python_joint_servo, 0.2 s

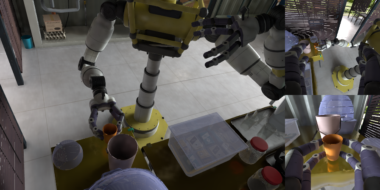R joints 0 22 -20 126 -162 38 -85, 719 -156 71, 85 47 -22, 48 -88 -2, 65, tips 29 -44 234, 29 46 234, -29 40 234, -29 -39 234. L joints 58 50 -8 131 -62 84 -81, 442 202 539, 13 -86 -49, -96 -23 15, 202, tips 29 117 235, 29 -117 234, -29 -117 234, -29 117 234. Torso joints 551. Camera 1330 -9 932, -74 -2 -67, -15 98 15
right.servo_j([-0.007, 0.390, -0.351, 2.193, -2.820, 0.666, -1.480])
right.gripper.move(0.065)
right.move_thumb(0.029, -0.044, 0.234)
right.move_index(0.029, 0.046, 0.234)
right.move_middle(-0.029, 0.040, 0.234)
right.move_ring(-0.029, -0.039, 0.234)
left.servo_j([1.017, 0.868, -0.133, 2.294, -1.083, 1.465, -1.406])
left.gripper.move(0.202)
left.move_thumb(0.029, 0.117, 0.235)
left.move_index(0.029, -0.117, 0.234)
left.move_middle(-0.029, -0.117, 0.234)
left.move_ring(-0.029, 0.117, 0.234)
torso.move(0.551)

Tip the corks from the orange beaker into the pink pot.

right.servo_j([-0.036, 0.341, -0.323, 2.176, -2.804, 0.661, -1.558])
right.gripper.move(0.050)
right.move_thumb(0.029, -0.037, 0.232)
right.move_index(0.029, 0.035, 0.232)
right.move_middle(-0.029, 0.029, 0.232)
right.move_ring(-0.029, -0.028, 0.231)
